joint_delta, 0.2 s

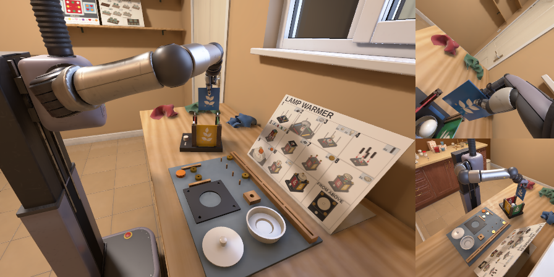R joints 107 29 81 85 -63 -47 -18, 545 69 255, 5 13 -99, 37 92 14, 0, tips 12 34 104, 20 42 106, 5 44 105, -8 36 47. Torso joints 821. Base. Camera 232 -715 458, 33 82 -47, 93 -36 2

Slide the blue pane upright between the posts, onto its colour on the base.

R486468501480507506480500t506533481i495483491m499485491r500500500 B500500500
